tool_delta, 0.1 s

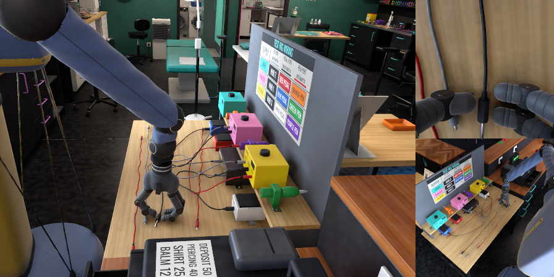R -125 696 862, -6 100 1, 100 6 -7, 18, tips 0 -21 158, 15 20 160, -15 20 160. Base. Camera 1501, 2 43 90, 100 -5 0

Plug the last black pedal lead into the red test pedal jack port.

R500500500500500500491t500505500i500495500m500495500 B500500500
